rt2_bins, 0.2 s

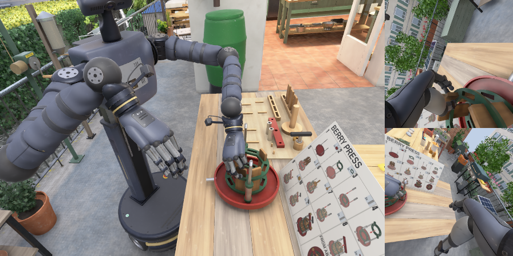R 538 -290 386, 0 0 -100, 100 0 0, 96, tips 15 -12 123, 21 106 124, 4 106 125, -13 107 122, -28 104 102. L 623 -48 157, 42 3 -91, -15 99 -4, 23, tips 14 -27 124, 24 -65 126, 6 -65 126, -10 -41 59, -22 -40 54. Base. Camera 842 -534 745, -51 62 -59, 81 58 -10

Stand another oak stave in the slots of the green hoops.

0 128 128 128 128 128 128 0 128 128 128 128 128 128 128 128 128 128 128 128 128 128 128 128 128 128 128 128 128 195 129 127 128 128 128 128 128 128 128 128 128 129 128 128 128 128 128 128
